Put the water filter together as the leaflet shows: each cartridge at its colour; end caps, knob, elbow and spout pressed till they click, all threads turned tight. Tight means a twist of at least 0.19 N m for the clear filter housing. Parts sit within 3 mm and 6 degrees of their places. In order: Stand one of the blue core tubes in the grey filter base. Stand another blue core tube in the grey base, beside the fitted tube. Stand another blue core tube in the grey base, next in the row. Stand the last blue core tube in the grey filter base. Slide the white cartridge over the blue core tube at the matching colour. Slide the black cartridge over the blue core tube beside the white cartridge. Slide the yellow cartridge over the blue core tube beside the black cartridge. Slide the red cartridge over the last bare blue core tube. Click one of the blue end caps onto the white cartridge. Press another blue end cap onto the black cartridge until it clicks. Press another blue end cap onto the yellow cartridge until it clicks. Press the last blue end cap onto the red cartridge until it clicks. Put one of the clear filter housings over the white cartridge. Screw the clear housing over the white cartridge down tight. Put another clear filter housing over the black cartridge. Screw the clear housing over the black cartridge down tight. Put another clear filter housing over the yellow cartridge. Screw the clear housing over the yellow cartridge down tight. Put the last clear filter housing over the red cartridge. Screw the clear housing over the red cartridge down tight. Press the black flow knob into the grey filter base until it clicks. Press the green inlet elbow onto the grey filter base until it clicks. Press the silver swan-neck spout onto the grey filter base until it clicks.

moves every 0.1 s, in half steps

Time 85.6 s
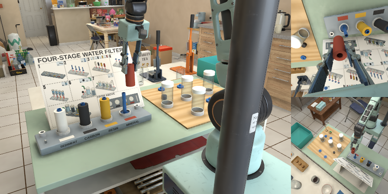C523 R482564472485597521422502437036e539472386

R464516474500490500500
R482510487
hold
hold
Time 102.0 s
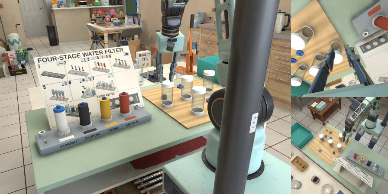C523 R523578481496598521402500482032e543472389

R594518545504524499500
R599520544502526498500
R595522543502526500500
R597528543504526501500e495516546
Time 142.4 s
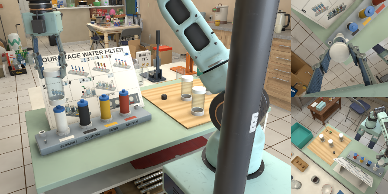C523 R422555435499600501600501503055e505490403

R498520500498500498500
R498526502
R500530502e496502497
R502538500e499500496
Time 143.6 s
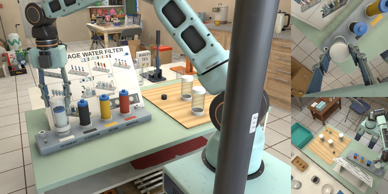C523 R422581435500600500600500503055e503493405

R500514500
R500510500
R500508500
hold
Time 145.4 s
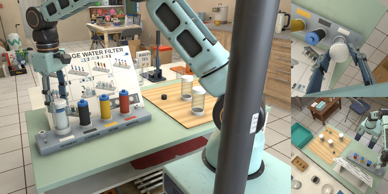C523 R422583435500600501457501410055e498492396

R502504500498612500500e486502476
R502504500498612500500
R502504498498612502500
R502504498498610502500
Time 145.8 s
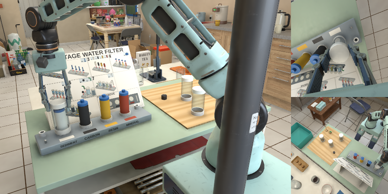C523 R422584435500600501404500473055e495492390

R502504498498614502500
R502504498498614500500
R500504498498610500500
R500504498500612500500
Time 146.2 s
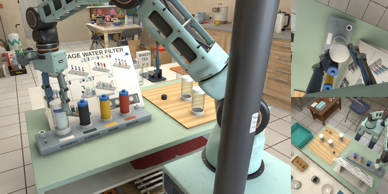C523 R422584435500600500417500555055e492494387

R500504498500614500500
R500504498500614500500
R500504498500608500500
R500504498500598500500e483512477
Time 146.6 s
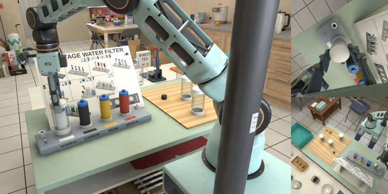C523 R422584435500600500476500597055e490495382

R500504498498580500513
R500504498498546500500
R500502498500516500500
hold
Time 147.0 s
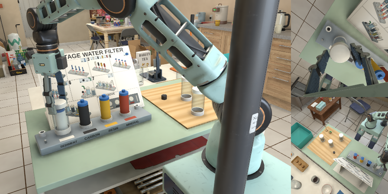C523 R422584435500600500515500599068e488496380

R500500500500494500500
R500500500500466500500
R500500500500434500500
R502500500500408500500
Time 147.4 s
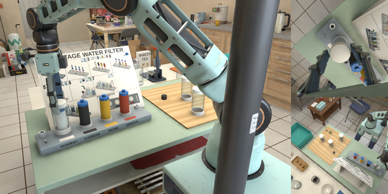C523 R422584435500600500480500598068e489496381

R500500500500394500500
R500498500500390500500
R500500500502388500500
R500500502502388500500
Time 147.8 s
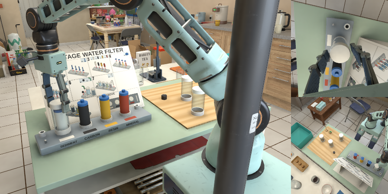C523 R422584435500600500419500558068e492494386

R500498500500390500500
R500500500500390500500
R500500502500390500500
R500500500500388500500
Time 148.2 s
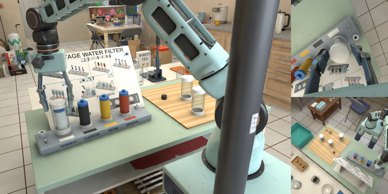C523 R422584435500600500405500468068e495493390

R500498500500390500500
R500500500500388500500e508498515
R500500500500390500500
R500500500500390500500
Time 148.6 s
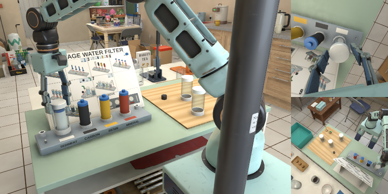C523 R422584435500600500462500408068e497492394

R500500500500388500500
R500500500500388500500
R500500500500388500500
R500500500500390500500
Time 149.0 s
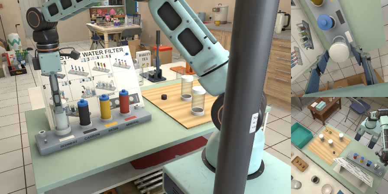C523 R422584435500600500545500411068e499492400

R502500500500390500500
R500500500502386500500
R500500500502388500500
R500500500500388500500
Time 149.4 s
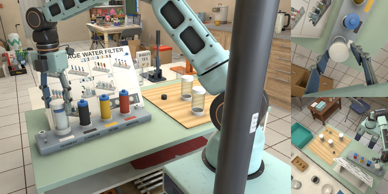C523 R422584435500600500597500476068e501493404

R500500502500392500500
R500500500500402500500
R500500498500420500479
R500500500500456500500
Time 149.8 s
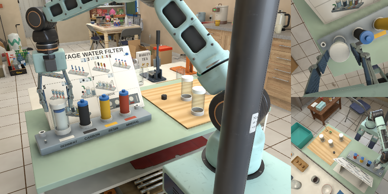C523 R422584435500600500593500537067e503494409

R502500502500486500500
R500500500
hold
hold
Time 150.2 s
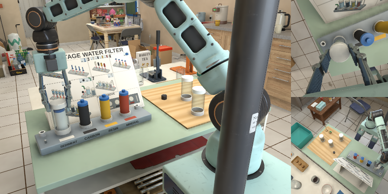C523 R422584435500600500590500543054e503494409

R500500500500506500500e497496491
R500500500500534500490
R500500500500568500500
R502502500500592500500
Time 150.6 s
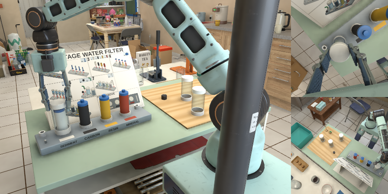C523 R422584435500600500600500509054e502493407

R502502500500606500500
R500502500500612500500
R500502500500616500500
R502502500500614500500
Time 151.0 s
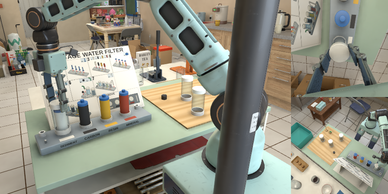C523 R422584435500600500572500431054e500492402

R502502500500612500500
R502502500498616500500
R502502500498614500500
R500502498498612500500
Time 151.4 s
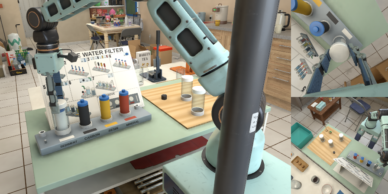C523 R422584435499600500505500400054e499492398

R500502498498616500500
R500502498498616500500
R500502500498614500500
R500502498498612500500e486506476
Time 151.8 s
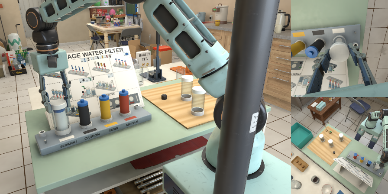C523 R422584435500600501419501442054e496492393

R500502498498612502500
R500502498498612502500
R500502498498616502500
R500502498500616502500
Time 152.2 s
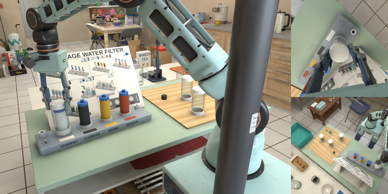C523 R422584435500600500401500514054e493493388

R500502498500612500500
R500502498500612500500
R500502498500612500500
R500502498500602500500
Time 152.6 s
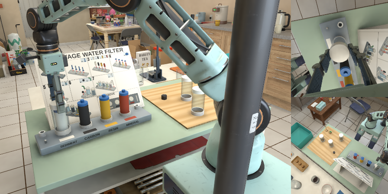C523 R422584435500600500454500589054e491495384

R500502498500582500500
R500502498500548500500
hold
hold
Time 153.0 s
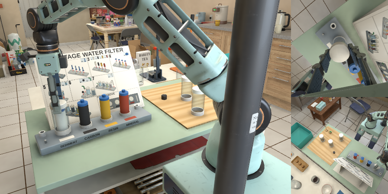C523 R422584435500600500482500598054e489495382

R500502498500500500513
hold
R500500500
hold
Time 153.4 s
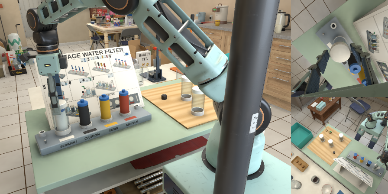C523 R422585435500600500482500598067e489495382

R500498502500494500500
R500500500500466500500e500500502
R500500500500432500500
R500500500500406500500
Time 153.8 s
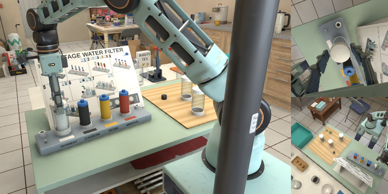C523 R422585435500600500449500586067e490495383

R500500502500394500500
R500500502502388500500
R500498500502386500500
R500498500500384500500
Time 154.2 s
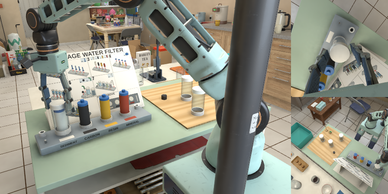C523 R422584435500600501401500517067e493493387

R500500500500386500500
R500502500500388500500
R500500500500388500500
R500498502500386500500
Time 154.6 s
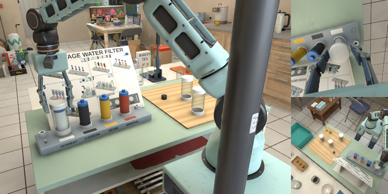C523 R422585435500600500423500436067e496492392

R500500500500384500500
R500500500500386500500
R500500500500388500500e508500515
R500500500500386500500
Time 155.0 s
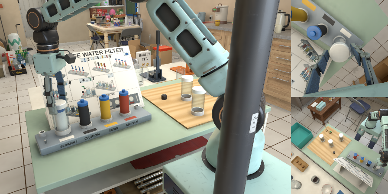C523 R422584435500600500499500400067e498492397

R500500498500384500500
R502500502500386500500
R502500502500388500500
R500500500502386500500
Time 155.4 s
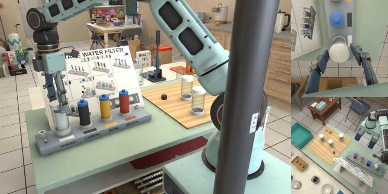C523 R422584435500600500576500436067e500493402

R500500498502384500500
R500502500500386500500
R500502500500388500500
R500500500500402500500
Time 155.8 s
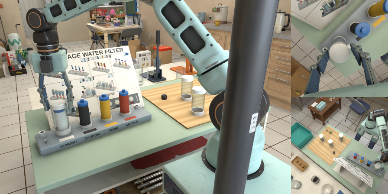C523 R422585435500600500599500515067e502494407

R500500500500422500480
R500500500500454500500
R500500500500484500500
hold
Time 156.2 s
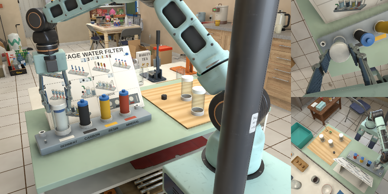C523 R422585435500600500590500543055e503494409

hold
hold
R502500500500506500500
R502500500500534500490
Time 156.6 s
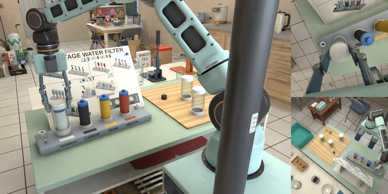C523 R422585435500600500592500539055e503494409

R500500500500566500500
R500500500500594500500
R500500500498610500500
R502500500498612500500e488494472
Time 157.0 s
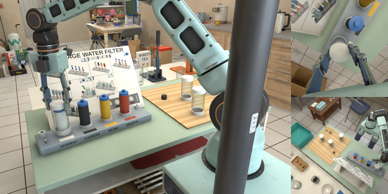C523 R422585435500600499595500468055e502493405

R502500500500614500500
R500500500500614498500
R500500500500614498500
R500500500500614500500
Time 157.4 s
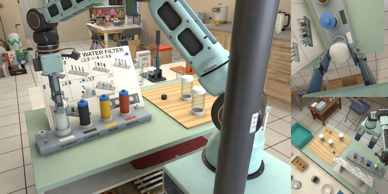C523 R422585435500600500535500406055e499492400

R502500500500614500500
R500500500498612500500
R500500500498612500500
R500500498498616500500
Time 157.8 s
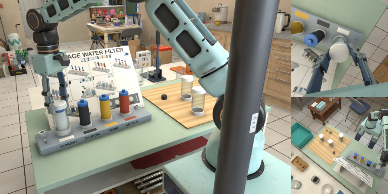C523 R422585435500600501452500412055e497492395

R500500498498614500500
R500500498498616500500
R500500498498614502500
R500500498498616502500
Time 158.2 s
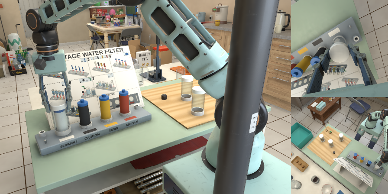C523 R422585435500600501402501480055e495493391

R500500498498614502500
R500500498500616502500
R500500498500616502500e486506474
R500500498500616502500
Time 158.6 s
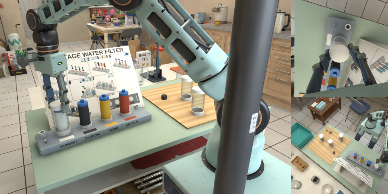C523 R422585435500600500423500563055e492494386

R500500498500612500500
R500500498500598500500
R500500498500582500500
R500500498500548500500
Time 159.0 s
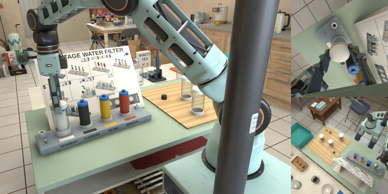C523 R422585435500600500479500598055e489496382

hold
R500500498500502500500
hold
hold
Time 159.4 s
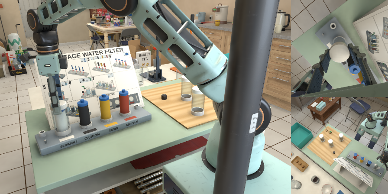C523 R422585435500600500482500598055e489496382

R500500498500498500513
hold
hold
hold
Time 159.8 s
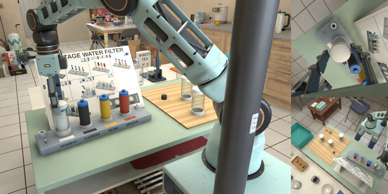C523 R422585435500600500482500598068e489496381

R500500502500494500500
R500500502500466500500
R500500502500434500500
R500500500500408500500
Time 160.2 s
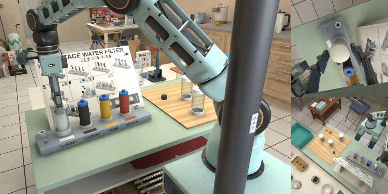C523 R422585435500600500449500586068e490495383

R502500500500392500500
R502500500502386500500
R500500500502386500500
R498498500500384500500
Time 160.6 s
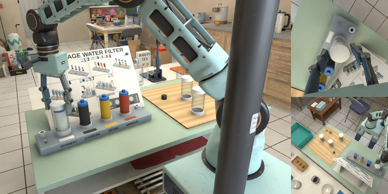C523 R422585435500600501401500517068e493493387

R500500500500386500500
R500500500500388500500
R500500500500388500500e507498517
R500500502500388500500
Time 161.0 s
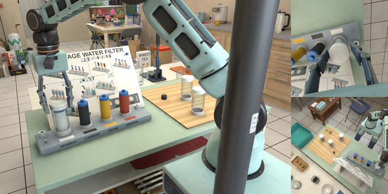C523 R422585435500600500424500435068e496492392

R500500500500386500500
R500498500500388500500
R500500500500384500500
R500500500500388500500
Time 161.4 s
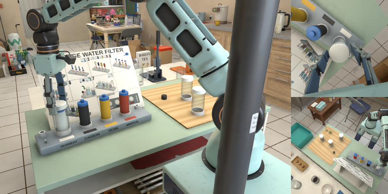C523 R422585435500600500500500400068e498492397

R500500500500386500500
R500500500500386500500
R500500500500386500500
R500500500500386500500
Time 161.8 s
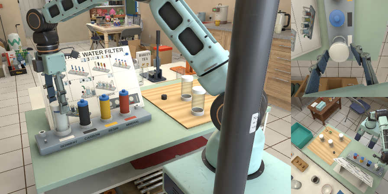C523 R422585435500600500577500436068e500493402

R502500500502386500500
R502502500502388500500
R500500500500390500500e506504515
R500500500500402500500
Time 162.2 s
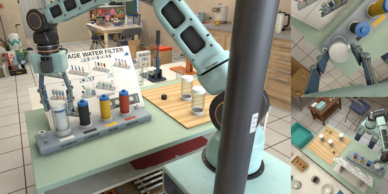C523 R422585435500600500599500515068e502494406

R498500500500418500479
R500500502500454500500
hold
hold
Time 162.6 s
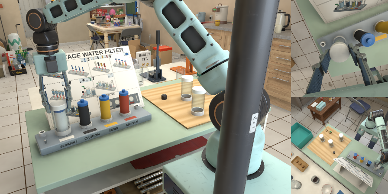C523 R422585435500600500590500543055e503494408

hold
R502500500500500500500
R502500500500506500500
R502500500500534500490
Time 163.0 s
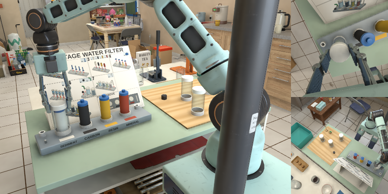C523 R422585435500600500592500539054e503494408

R500500500500564500500
R500500498500590500500
R500502498500606500500
R500502500498612500500
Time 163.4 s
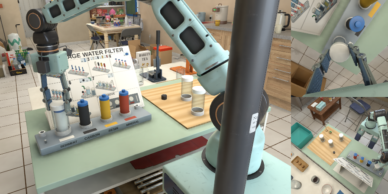C523 R422585435500600500598500480054e501493405

R500502500498612500500
R500502500500614500500
R500502498500612500500
R500502498500610500500
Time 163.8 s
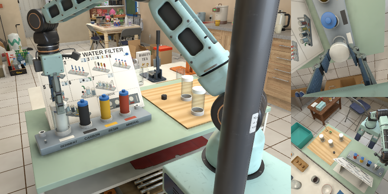C523 R422585435499600500540500408054e500492400

R500502500500612500500
R500502500498612500500
R500502500498612500500
R500502500498610500500
